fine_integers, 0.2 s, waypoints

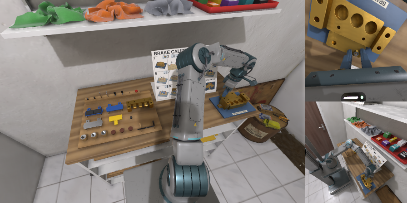R 416 -450 53, 0 0 -100, -50 86 0, 21. Base. Head -15 49. Camera -1 129 611, 64 -17 -75, -26 -96 0
41621,-44981,5349,-8178,30312,-6,2086,0,0,0,-2658,8477

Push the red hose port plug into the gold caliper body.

41609,-44673,7235,-8179,30312,-6,2086,5,-2,2,-2632,8482
